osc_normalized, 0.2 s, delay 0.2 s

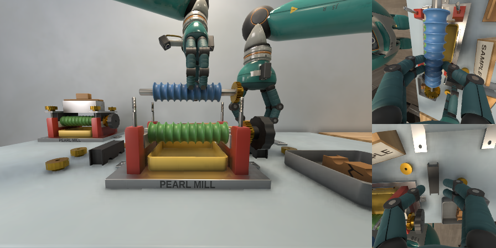R 506 -168 76, -1 0 -100, 1 -100 0, 35, tips 0 -26 145, 12 26 147, -12 26 147. L 451 -17 154, -35 0 -94, 94 0 -35, 31, tips 0 24 144, 12 -24 146, -12 -24 146. Base. Head 1 6. Camera 187 1 107, 99 1 -10, 1 -100 0

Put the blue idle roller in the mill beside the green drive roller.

[0.000, 0.000, 0.000, 0.000, 0.000, 0.000, 0.43, 0.000, 0.000, 0.000, 0.000, 0.000, 0.000, 0.000, 0.000, 0.000, -0.001, -0.001, -0.086, 0.002, 0.097, 0.001, 0.75, 0.000, 0.000, 0.000, 0.000, 0.000, 0.000, 0.000, 0.000, 0.000, 0.000, 0.000, 0.000, 0.000, 0.000]
